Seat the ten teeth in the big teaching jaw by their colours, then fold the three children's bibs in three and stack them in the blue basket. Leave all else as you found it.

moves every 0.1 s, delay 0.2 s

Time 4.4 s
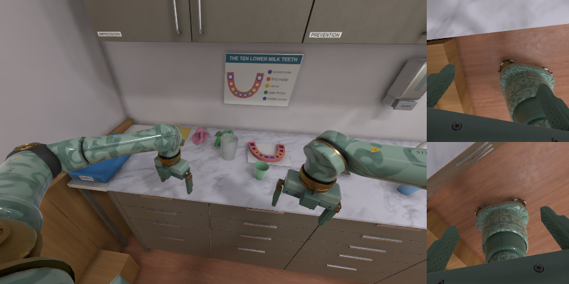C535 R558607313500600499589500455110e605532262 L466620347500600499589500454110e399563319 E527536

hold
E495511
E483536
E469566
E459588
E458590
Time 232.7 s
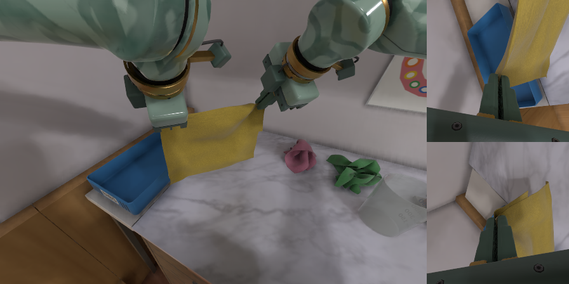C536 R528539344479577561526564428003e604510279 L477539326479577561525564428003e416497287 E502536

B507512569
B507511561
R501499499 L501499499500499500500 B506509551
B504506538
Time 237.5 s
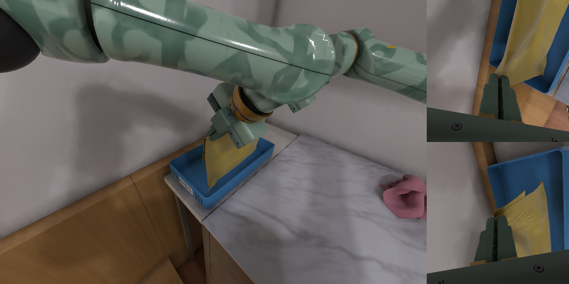C536 R540553368456576547552564444003e606526285 L499553331456577547552564444002e453496290 E502536

R500499500
hold
R500499499
hold
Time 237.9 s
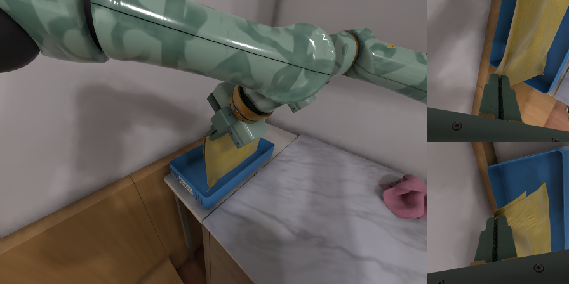C536 R540553368456576547552564444003e606526285 L499553331456577547552564444002e453496290 E502536

hold
hold
hold
hold
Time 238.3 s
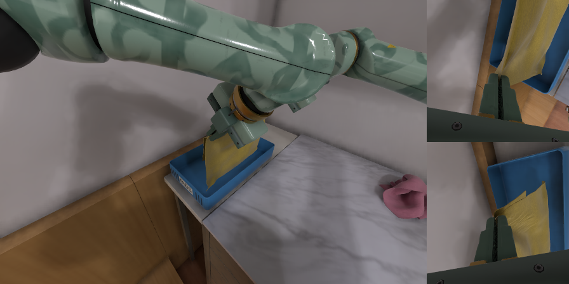C536 R540553368456576548552564444003e606526285 L499553331456577547552564444002e453496290 E502536

hold
hold
hold
hold
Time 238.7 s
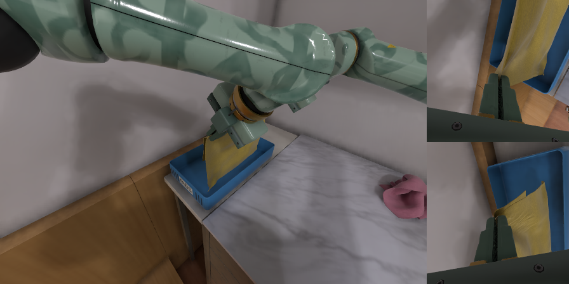C536 R540553368456576548552564444003e606526285 L499553331456577547552564444002e453496290 E502536

hold
R497504502 L497504502
R494510506 L494510505
R491516510 L490517510
R488520512 L488521513
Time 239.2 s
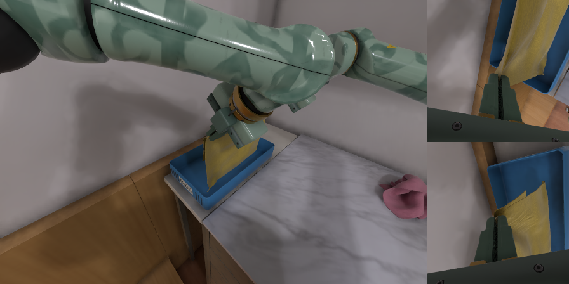C536 R539553368456576548552565444003e606526286 L498553331456576547552564444002e453497290 E502536

R486522514499500499500 L486521514499500499500
R486521515 L486520514499500498500
R486520515499500498500 L485521515499500498500
R486520514499500498500 L485521515499500499500
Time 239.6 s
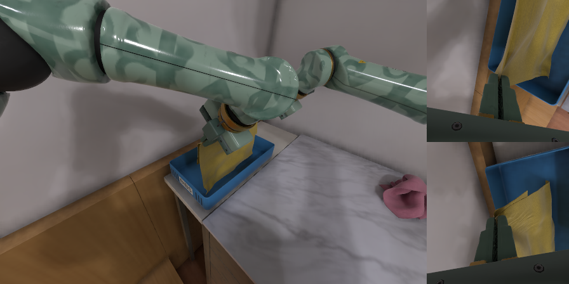C536 R534563375457577546552563443003e598531291 L493563337457577546552563443002e447504296 E502536

R486520515499500499500 L486520515499500499500
R485521515499500499500 L486520515499500499500
R485520515499500498500 L485520515499500498500e484523510
R486519514499500498500 L485519514499500498500e485520508
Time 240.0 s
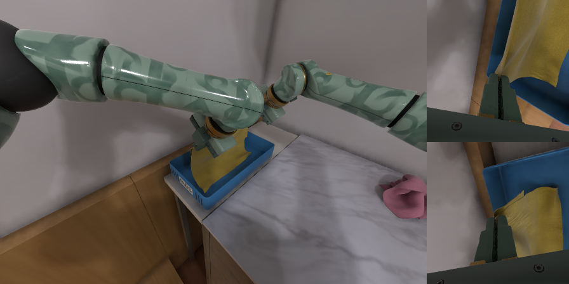C536 R528571380458579545553561442003e591534295 L488571343458579545553562442002e443510299 E502536

R489516511 L488516512499500499500e489517506
R492510508 L492510508e493510503
R497505504500500499500 L496505503
L499501500
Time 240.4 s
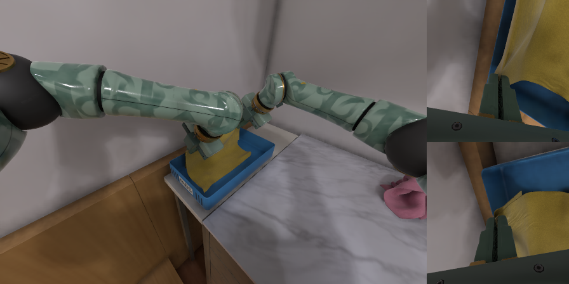C536 R522579386460581543555559441003e579538299 L482580349460581543554559441002e437519303 E502536

hold
R500499499
hold
hold
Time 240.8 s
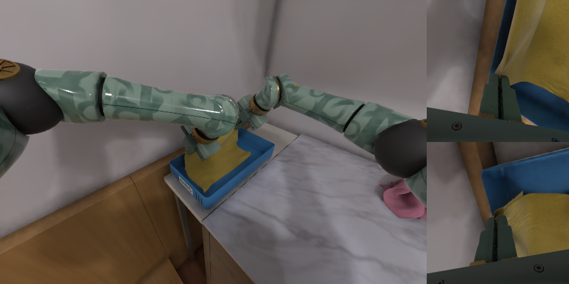C536 R522581388460581543555559441003e578538300 L481581350460580544554559441002e436519303 E502536

hold
hold
hold
hold
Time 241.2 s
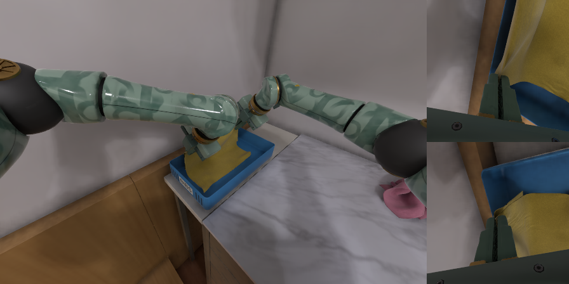C536 R522581387460581543555559441003e578538300 L481581350460580544554559441002e436519303 E502536

hold
hold
hold
hold
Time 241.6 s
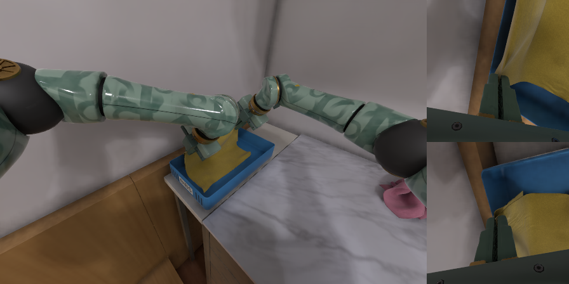C536 R522581387460581543555559441003e578538300 L481581350460580544554559441002e436519303 E502536

hold
R502503496498500499500 L503503496498500498500
R506508493497500497500 L506508493496500497500
R509513489495500495500 L509513489495500495500
R512517486493500494500 L511517486494500494500
R513518485493500494500 L512518485493500493500
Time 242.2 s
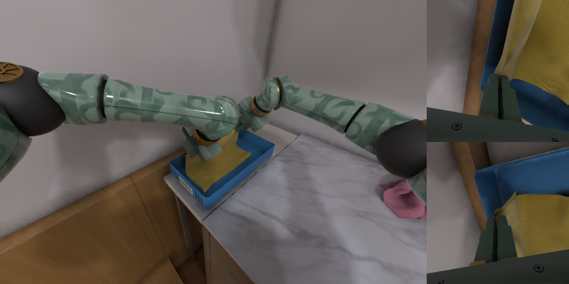C536 R524584385464584540557554438003e579538300 L483584347463584540557554438002e436521303 E502536

R513518485493500493500 L513519485492500493500
R512518484492500493500 L513518485492500493500
R512518484492500493500 L512518485493500493500
R512518484492500493500 L512519484493500493500
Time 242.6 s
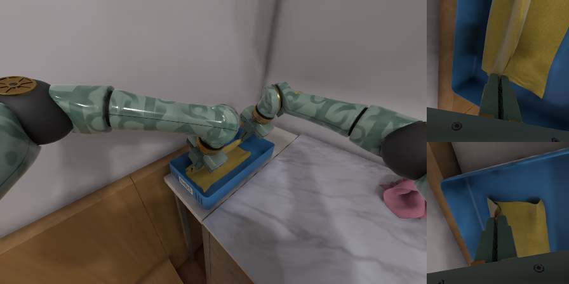C536 R529592379472591530562541433002e581538299 L489592341472591530561541433002e436526305 E502536

R512518485493500493500 L512518485493500493500
R510514488494500495500 L510514488494500494500
R507509491496500496500 L507510491496500496500
R504505495 L503505495498500498500
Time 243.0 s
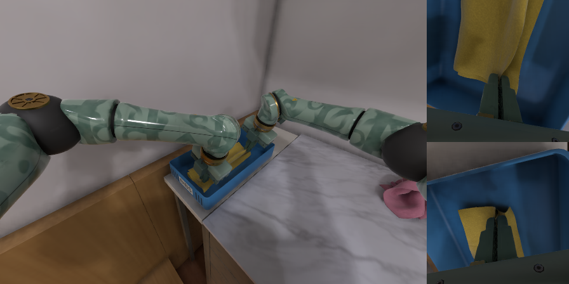C536 R534600373480596521565529430002e581539299 L493600335481596521565529429002e436531306 E502536

R501501498499500499500 L501501498
hold
hold
R502500497500500500519 L502500497500500500519
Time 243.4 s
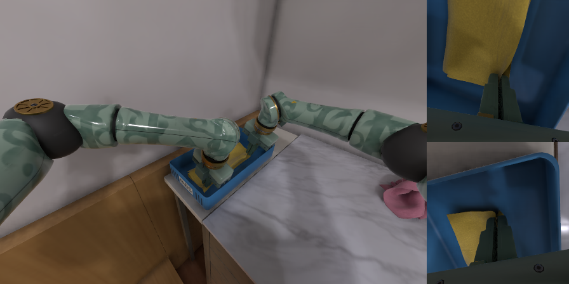C536 R535601372482597519566526429002e581539299 L494601334482597519565526429002e436533306 E502536

R504500495 L504499495
R506500494 L505499494
R504498495 L504499495
R502496497 L502497497
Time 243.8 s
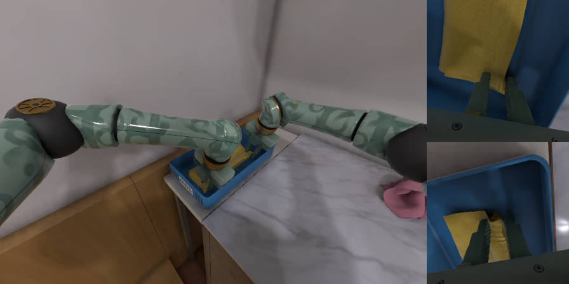C536 R536601370482597519566526429022e584539298 L496601333482597519565526429021e436532306 E502536

R501492498 L501492498
R500484499 L500483499
R500474499 L500474499
R499466499 L500466499
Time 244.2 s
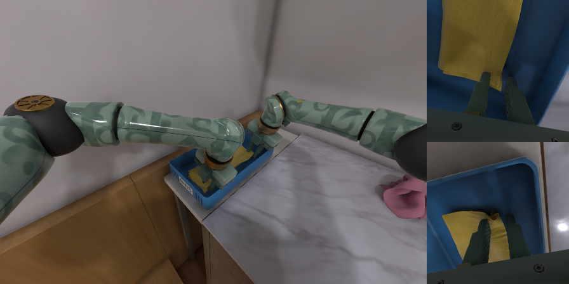C536 R537598369482597519566526429021e585537298 L496598332482597519565526429021e437530305 E502536

R500462499 L500462499
R500463499 L500464499
R500469499 L500470499
R499482499 L500482499
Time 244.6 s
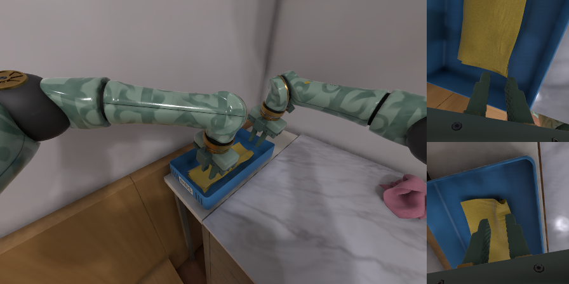C536 R537583369482597519566526429021e585529297 L496583332483597519565526429021e436520303 E502536

hold
hold
hold
hold
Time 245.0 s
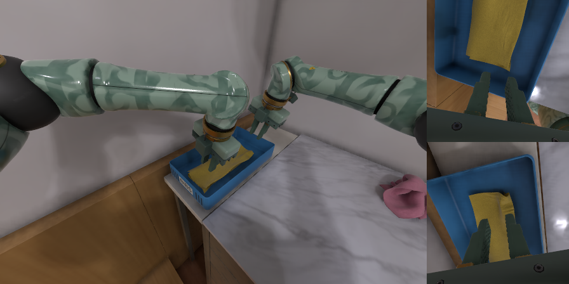C536 R537579369482597519566526429021e584527297 L496579332482597519565526429021e436517302 E502536

hold
E491498
E467495
E436490
E411487
E407486
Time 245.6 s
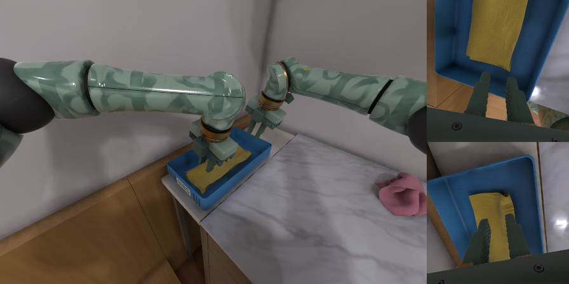C535 R527579371481597517570526434021e579527302 L489579331481597518570526434021e432518298 E498535

E425489
hold
hold
hold
